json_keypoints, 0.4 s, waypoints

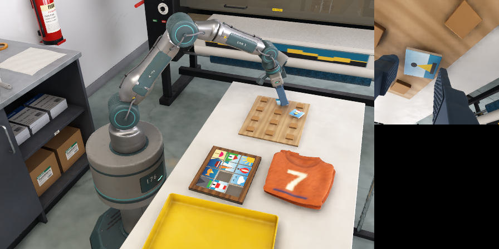R 465 563 40, 22 32 -92, -63 77 11, 54. Base. Camera 1067 -803 915, -53 62 -58, 78 63 -4
{"arm": {"points": [438.3, 524.7, 150.7, 488.1, 533.9, 35.7, 441.3, 591.3, 44.2]}, "base": [0.0, 0.0, 0.000]}

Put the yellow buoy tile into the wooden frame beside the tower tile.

{"arm": {"points": [440.9, 524.2, 144.6, 487.4, 537.9, 30.3, 447.6, 586.8, 37.6]}, "base": [0.2, -0.4, 0.000]}
